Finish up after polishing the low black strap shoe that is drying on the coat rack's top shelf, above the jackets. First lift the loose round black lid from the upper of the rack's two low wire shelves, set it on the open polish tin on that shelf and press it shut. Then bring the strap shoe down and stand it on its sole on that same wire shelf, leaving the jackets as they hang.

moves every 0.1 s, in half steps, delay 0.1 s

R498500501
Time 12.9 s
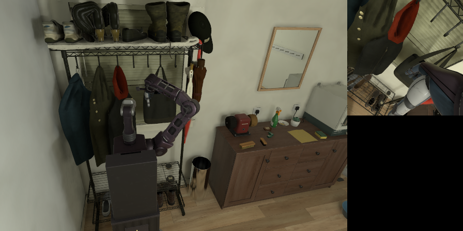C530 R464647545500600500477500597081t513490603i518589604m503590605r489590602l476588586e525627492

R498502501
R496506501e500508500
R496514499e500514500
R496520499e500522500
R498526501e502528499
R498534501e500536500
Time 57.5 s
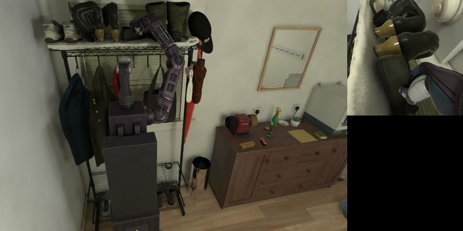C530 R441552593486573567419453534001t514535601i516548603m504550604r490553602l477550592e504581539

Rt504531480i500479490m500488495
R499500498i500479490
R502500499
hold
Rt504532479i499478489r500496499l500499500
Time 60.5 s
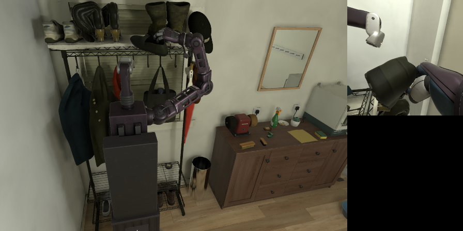C530 R480552530423532555438444445000t500541598i517536600m506554607r490544600l477544592e545610529

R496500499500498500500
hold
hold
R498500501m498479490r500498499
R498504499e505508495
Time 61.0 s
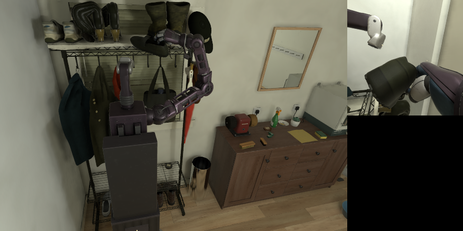C530 R480552530422532554438444444000t500541598i517535600m506554608r490544600l477543592e546612528

R498512499e505516495
R496518499e503522495
R496526499e501530498
R496532499e500536500
R496538499e500542500
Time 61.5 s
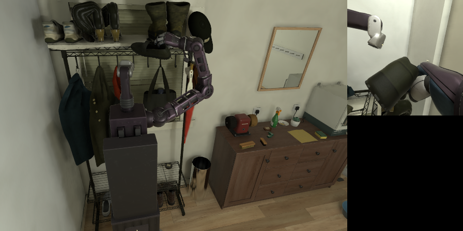C530 R481557530422532554438444444000t500543598i517533599m510553607r490544600l477543592e547616528

R498544499e502548499
R498550499e505554496
R498556499e507560496
R496554499e506556498
R496542499e502546499
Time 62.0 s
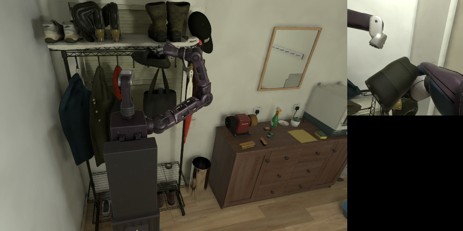C530 R481570530422532554438444445000t500543598i517533599m510553607r490544600l477543592e547628527

R496538499e500542500
R498544499e502548499
R498544499e502548499
R498542499e501546498
R498542499e501546498
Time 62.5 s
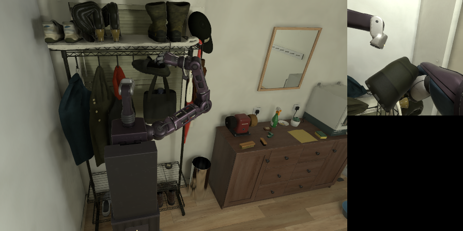C530 R481581530422532554438444445000t500543598i517533599m510553607r490544600l477543592e547639527

R496544499e500548500
R496544499e500548500
R496546499e502550499
R498546499e502548499
R498542499e502546499
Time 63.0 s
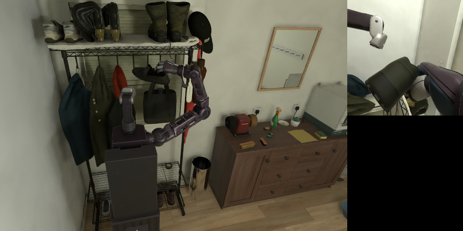C530 R480592530422532554438444445000t500543598i517533599m510553607r490544600l477543592e547651527

R498542499e501544498
R496540499e499544498
R498544499e502548499
R498540499e500544500
R498544499e502546499
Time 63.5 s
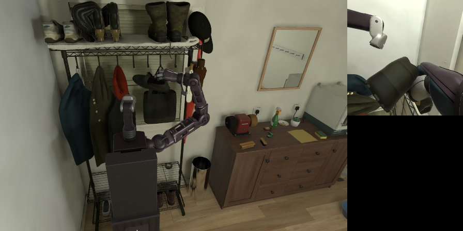C530 R481604530422532554438444445000t500543598i517533599m510553607r490544600l477543592e547662527

R496544499e501548498
R496546499e501550498
R498544499e500548500
R498544499e502548499
R498542499e502546499
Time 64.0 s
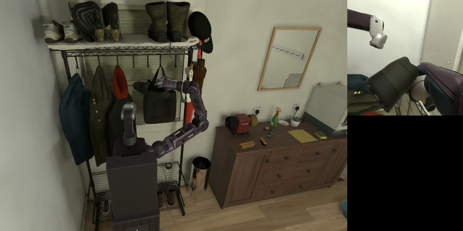C530 R481615529422532554438444445000t500543598i517533599m510553607r490544600l477543592e547673527

R498542499e502546499
R498540499e500544500
R496540501e500544500
R496542499e501546498
R498546499e501548498
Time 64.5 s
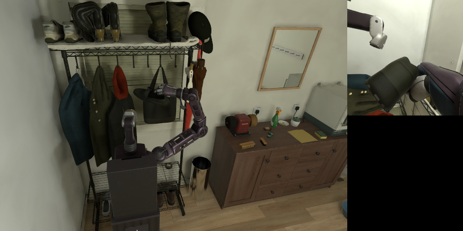C530 R480626530422532554438444445000t500543598i517533599m510553607r490544600l477543592e547684528

R498548499e502552499
R498546499e502550499
R496544499e502548499
R498542499e502546499
R498540499e502544499
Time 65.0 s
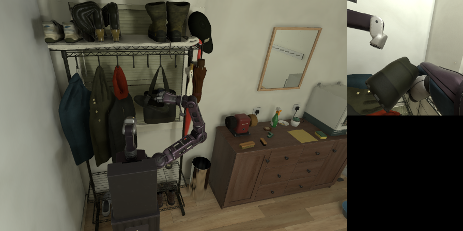C530 R480637529422532554438444445000t500543598i517533599m510553607r490544600l477543592e547696527

R498536501e499540498
R498538501e499542498
R498540499e498544501
R498536499e497540503
R496530499e497534503
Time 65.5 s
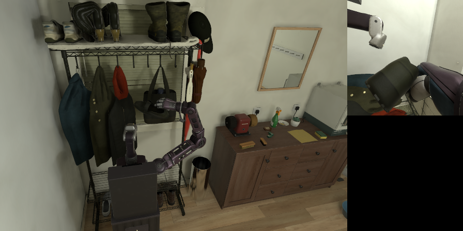C530 R481648530422532554438444445000t500543598i517533599m510553607r490544600l477543592e547706527

R496522499e498526501
R498516499e501520498
Re503514497
hold
hold
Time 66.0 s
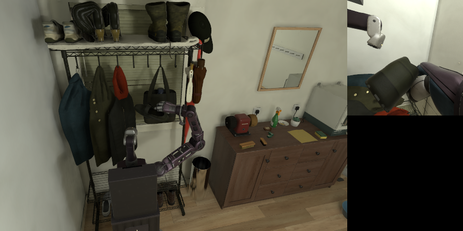C530 R481652529422532554438444444000t500543598i517533599m510553607r490544600l477543592e546712528

hold
R496506499
R498514499e502516499
R498522499e500526500
R498530501e498534501
R496540499e500544500
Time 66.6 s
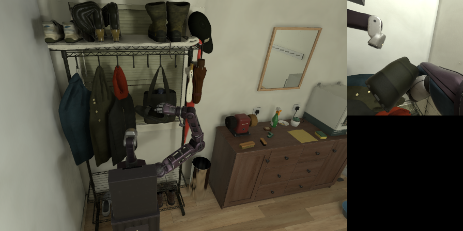C530 R481655529422532554438444445000t500543598i517533599m510553607r490544600l477543592e547714528

R498550499e504552499
R498556499e507558496
R498554501e507556496
R498548499e504550499
R498540499e502544499
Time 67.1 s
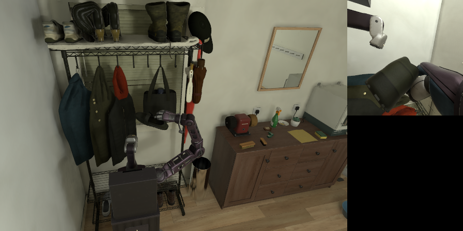C530 R481668530422532554438444445000t500543598i517533599m510553607r490544600l477543592e547726527

R498536499e500540500
R498538499e501542498
R498540499e502544499
R498542499e502544499
R498540501e502544499
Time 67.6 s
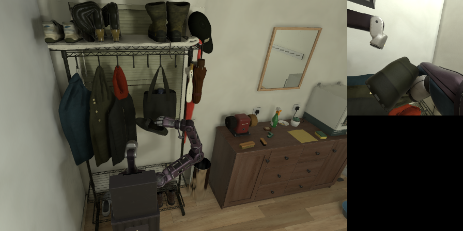C530 R480679529422532554438444445000t500543598i517533599m510553607r490544600l477543592e547737527

R498540501e501544498
R498538499e499544498
R498542499e500546500
R498542499e500546500
R498544499e502548499
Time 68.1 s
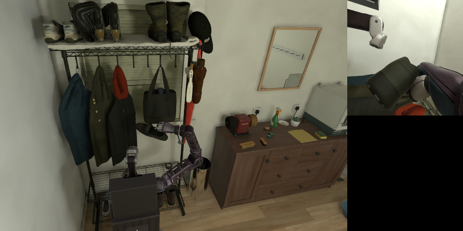C530 R480689530422532554438444445000t500543598i517533599m510553607r490544600l477543592e547747527

R498544499e502548499
R498542499e502546499
R498542501e502546499
R498542499e502544499
R498538499e500542500
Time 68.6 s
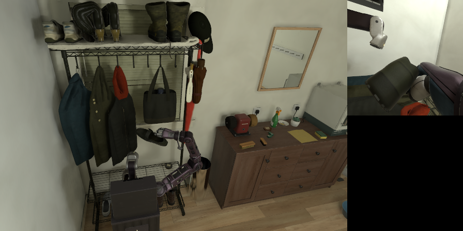C530 R480700530422532554438444445000t500543598i517533599m510553607r490544600l477543592e547759527

R498538499e499542498
R498544501e501548498
R498548501e502550499
R498544501e502548499
R498538499e500542500
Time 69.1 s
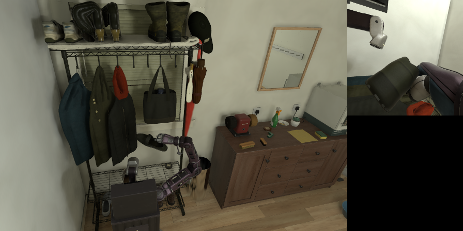C530 R481711530422532554438444445000t500543598i517533599m510553607r490544600l477543592e547770527

R498530499e496536501
R498522499e495528504
R498512499e498518501
Re501506498
hold
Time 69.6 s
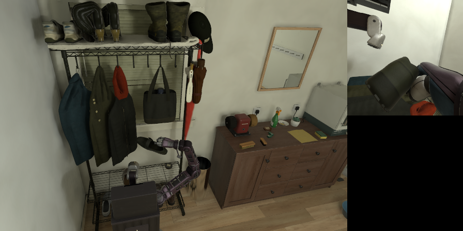C530 R480717529422532554438444444000t500543598i517533599m510553607r490544600l477543592e546777528

hold
hold
R498518509499504502500
R501538518498510501500
R505560532498516501500
R507572538496518499500
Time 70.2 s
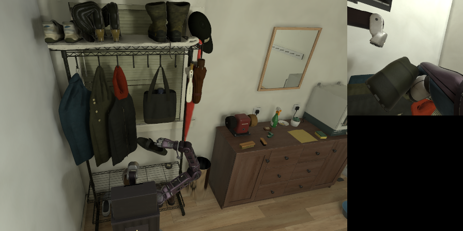C530 R481721531424532556437444447000t500543598i517533599m510553607r490544600l477543592e549780526

R507586546496522499500
R507594548496524499500
R508596550496524499500
R508596550495524497500
R508596550495524497500
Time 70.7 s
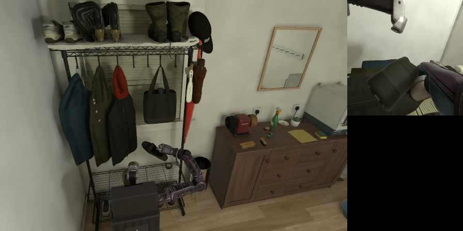C530 R483743543436535568428442462000t500543598i517533599m510553607r490544600l477543592e558797513

R508596552493524498500
R508596552494526500500
R508596552496526499500
R508596550496524499500e500528448
R506596552496522499500
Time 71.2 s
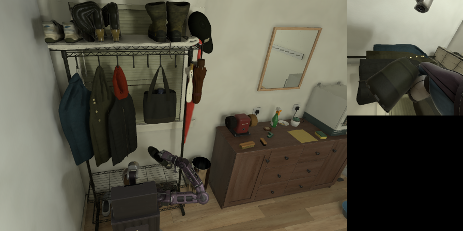C530 R486767557452539578421442481000t500543598i517533599m510553607r490544600l477543592e561805493

R505596553496522499500
R500596552496522501500
R498598552495520504500
R497596555495518505500
R493596556496516507500
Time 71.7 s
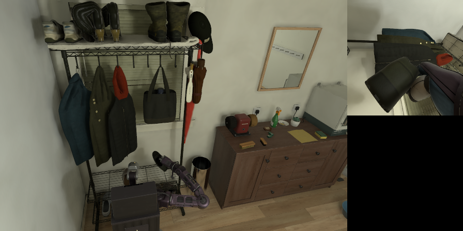C530 R488792570467542584420440498000t500543598i517533599m510553607r490544600l477543592e561806486

R488596553498514509500
R486598554499514511500
R486596554498512513500
R484596554498510515500
R482596555500510515500
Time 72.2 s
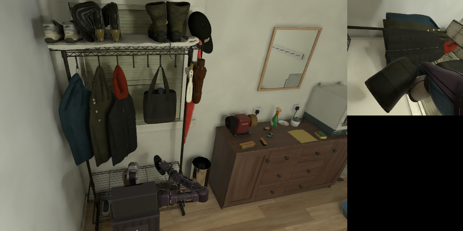C530 R486817584473542587426434509000t500543598i517533599m510553607r490544600l477543592e561799497

R480596554500508515500
R479596552498508515500
R481596549499508517500
R485596548501508516500e467552574
R486598546500506515500e459556570
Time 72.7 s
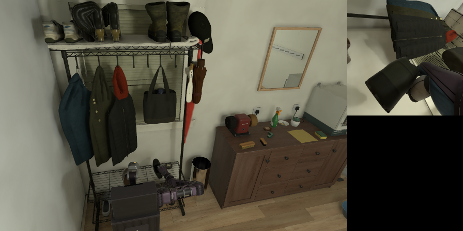C530 R482841597474540588436425515000t500543598i517533599m510553607r490544600l477543592e556811519

R485594544500504515500e457556562
R487584535499504513500e460554549
R489568528501504510500
R493550519500502506500
R496534514499502504500
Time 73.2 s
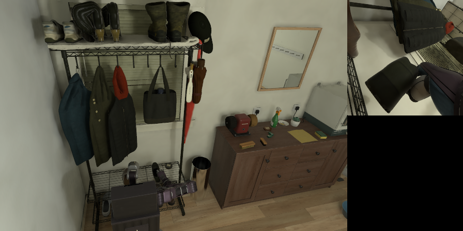C530 R479864607473537589446418518000t500543598i517533598m510552607r490544600l477543592e546825533

R498516507
R499504502
hold
hold
R499498498
R499502498501500502500
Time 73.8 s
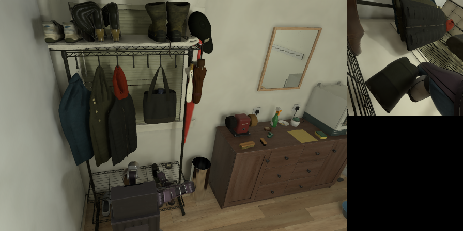C530 R478869609473537589448417519000t500543598i517532598m510552607r490544600l477543592e543828535

R499506498501500504500
R499510498501500504500
R502510499501500504500
R502510499501500504500
R502510499501500504500
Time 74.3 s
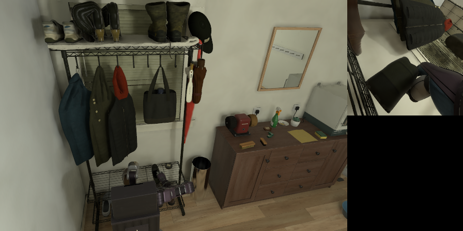C530 R478871609472536589450416519000t500543598i517532598m510552607r490544600l477543592e542830535

R499510498501500504500
R499510498
R499510498501500504500
R502510499
R500510500
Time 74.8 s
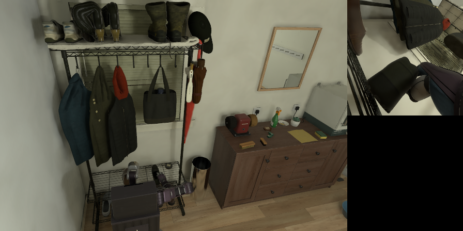C530 R479874609471535589452414518000t500543598i517532598m510552607r490544600l477543592e541832536

R498510499500500500500
R498510499
R499510498
R499510498
R499512498
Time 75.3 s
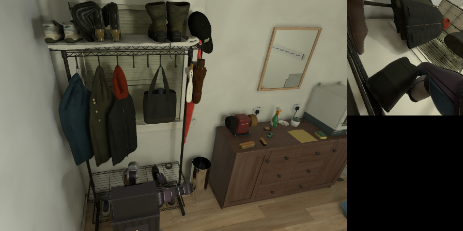C530 R479877609471535589453414518000t500544597i517533598m510552607r490544600l477543592e540834536

R499514498
R498496499
hold
hold
hold
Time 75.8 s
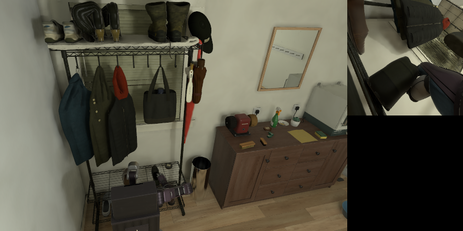C530 R479877609470535589453414519000t500544597i517533599m510552607r490544600l477543592e539834536

hold
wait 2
Rt517525483i499492496m494484492
Rt515517491i500499500m494486493r500501500l499503500
Rt510497502i501512504m495495496r500506501l499509500
R499496498500500500500t510483506i502520505m498501498r500508501l500511500
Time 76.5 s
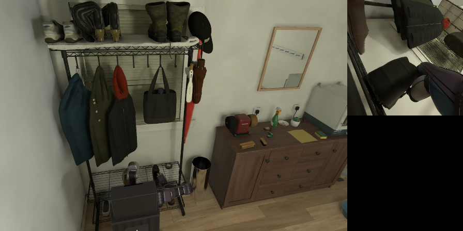C530 R479877609471535589452414519000t499543598i517534600m505553608r489544600l476544592e539834536

Rt511480507i501519505m498502498l500512500
Rt514481505i499516503m498503498r500508501l501506500
Rt514486502i499506501l501505500
Rt505497500
R500500500t500497500i500504500m500505499r500507500l500507500
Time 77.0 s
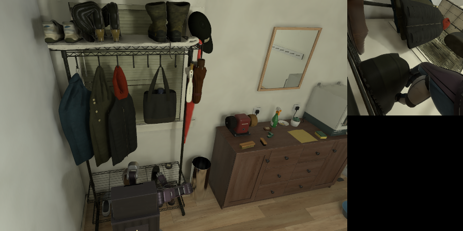C530 R479877609471535589452414519026t515519605i518557605m503557605r490555602l477557592e540834536

R502500501t497494500i500511500m500511499r500510500l500510500
R506500500t498494500i500512499m500510500
R509500502i500506500m500505501
R511500501i499500500
R507498502i500498500
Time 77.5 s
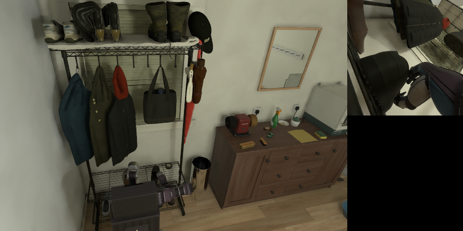C530 R480877610470535589452414519041t513514604i518568605m503567605r490565602l477567592e540834536

Rm500499500
hold
hold
R501488498
R507474494t500494500i500506500m500506500r500507500l500507500
R511456488t500484500i500515500m500515500r500515500l500512498
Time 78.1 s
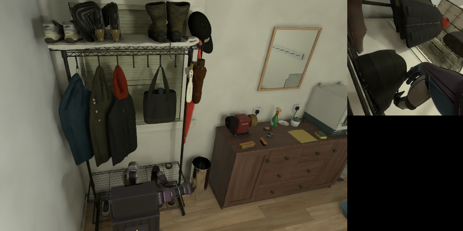C530 R481875610471535589452414519040t513513604i518566605m503566605r490566602l477567592e541833536

R515442479498500499500t500485500r500514500
R518432460491500496500r500509500l500508497
R520428440484500496500
R521430428480500495500
R519436426478500496500
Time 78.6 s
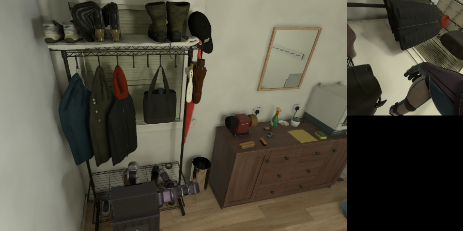C530 R486861600472543586451417525070t513498604i518580605m503581605r489581602l477581589e550821527

R515446435480498495500
R512456447484498496500
R509468460489500497500
R506478471491500498500
R502488485
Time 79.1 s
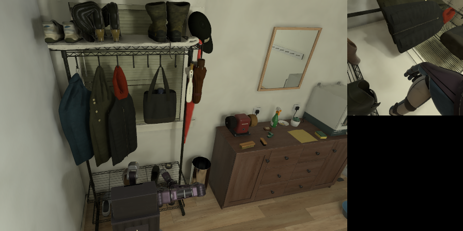C530 R490850586474556579448423537071t513497604i518580605m503581605r489581602l477582589e559807511

hold
hold
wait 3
R499500502
hold
hold
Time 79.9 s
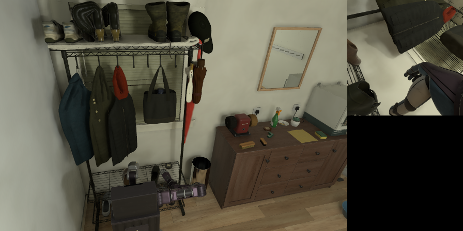C530 R490849585473557578448424538071t513497604i518580605m503581605r489581602l477582589e559805509

hold
hold
hold
hold
hold
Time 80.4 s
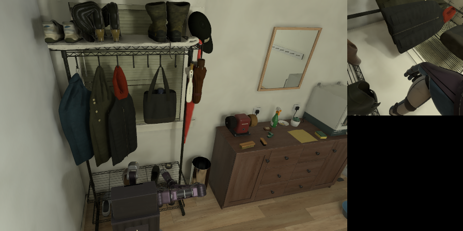C530 R490849585473557578448424538071t513497604i518580605m503581605r489581602l477582589e559805509

hold
hold
hold
hold
hold
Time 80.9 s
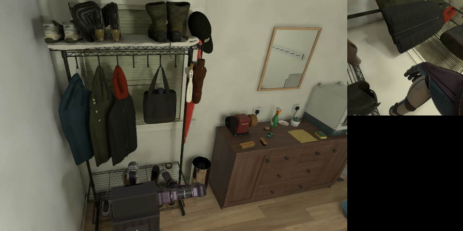C530 R490849585473557578448424538071t513497604i518580605m503581605r489581602l477582589e559805509

done
